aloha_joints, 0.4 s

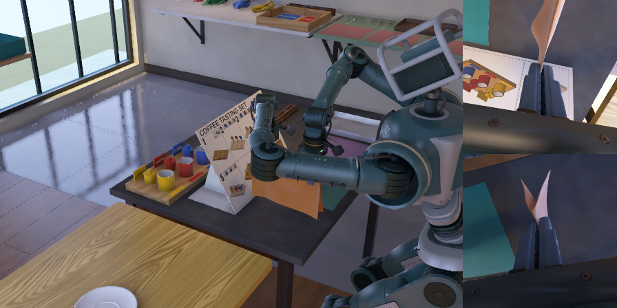R joints 117 -5 -103 98 -64 73 -85, 312 106 160, 0 -1 -100, -1 100 -1, 2. L joints 94 28 -85 91 94 -97 64, 482 100 161, -1 1 -100, -1 100 1, 2. Torso joints 290. Base. Camera -246 1438 1007, 47 -74 -47, -84 -54 0
[1.633, 0.481, -1.485, 1.581, 1.636, -1.701, 1.115, 0.02, 2.039, -0.090, -1.793, 1.713, -1.125, 1.277, -1.475, 0.02, 0.290, 0.000, 0.000, 0.000]

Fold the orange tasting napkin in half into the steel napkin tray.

[1.633, 0.481, -1.485, 1.581, 1.635, -1.701, 1.115, 0.04, 2.039, -0.090, -1.793, 1.713, -1.125, 1.277, -1.475, 0.04, 0.290, 0.002, -0.047, 0.000]
